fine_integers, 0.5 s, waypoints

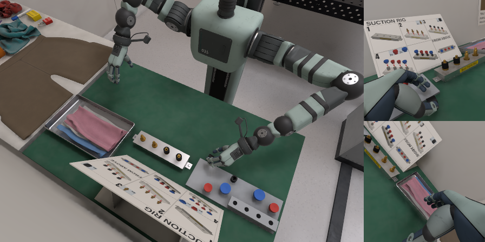R 430 -246 176, -1 0 -100, 100 1 -1, 81, tips 12 -11 103, 18 88 105, 4 90 105, -11 90 102. L 506 202 36, 9 -64 -76, -98 6 -18, 32, tips 13 -17 104, 20 -61 106, 5 -62 106, -9 -33 55. Base. Camera 832 267 802, -45 -27 -85, -51 86 -1
43006,-24622,17633,-22018,-22280,84,8060,1217,-1061,10294,1775,8809,10459,356,8969,10519,-1066,9018,10224,50575,20151,3645,17408,-19833,8183,3172,1291,-1698,10416,2033,-6104,10573,541,-6157,10557,-881,-3343,5508,0,0,0

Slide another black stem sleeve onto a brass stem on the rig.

43004,-24635,17629,-22015,-22277,75,8060,1223,-1070,10292,1786,8944,10381,385,8933,10487,-1059,9013,10229,50555,19888,1587,17442,-19799,8074,3174,1293,-1695,10417,2011,-6107,10557,518,-6122,10556,-883,-3343,5464,-11,-26,-1
